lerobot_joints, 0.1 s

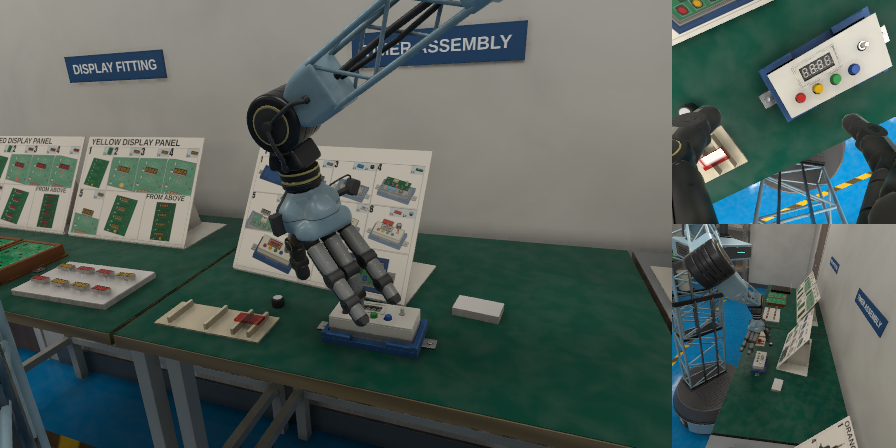R joints 29 97 37 131 33 -64 28, 390 136 877, 18 2 -98, 11 -99 0, 127, tips 0 -77 176, 30 124 157, 0 72 178, -30 124 157. Torso joints 870. Base. Camera 86 -453 1216, 46 82 -34, 86 -50 -5
{"j1.pos": 28.9, "j2.pos": 97.4, "j3.pos": 36.6, "j4.pos": 131.4, "j5.pos": 32.8, "j6.pos": -63.7, "j7.pos": 28.3, "grip.pos": 83, "thumb_x.pos": 0.0, "thumb_y.pos": -77.5, "thumb_z.pos": 176.4, "index_x.pos": 30.3, "index_y.pos": 124.5, "index_z.pos": 157.0, "middle_x.pos": 0.0, "middle_y.pos": 72.5, "middle_z.pos": 178.1, "ring_x.pos": -30.3, "ring_y.pos": 124.3, "ring_z.pos": 157.4, "t1.pos": 870.4, "forward.pos": 0.0, "left.pos": 0.0, "turn_left.pos": 0.0}

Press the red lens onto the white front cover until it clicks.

{"j1.pos": 29.5, "j2.pos": 103.7, "j3.pos": 40.8, "j4.pos": 130.6, "j5.pos": 37.7, "j6.pos": -70.8, "j7.pos": 38.5, "grip.pos": 73, "thumb_x.pos": 0.0, "thumb_y.pos": -70.5, "thumb_z.pos": 175.4, "index_x.pos": 30.3, "index_y.pos": 124.8, "index_z.pos": 156.7, "middle_x.pos": 0.0, "middle_y.pos": 61.5, "middle_z.pos": 178.1, "ring_x.pos": -30.3, "ring_y.pos": 124.7, "ring_z.pos": 157.1, "t1.pos": 870.6, "forward.pos": 0.0, "left.pos": 0.0, "turn_left.pos": 0.0}
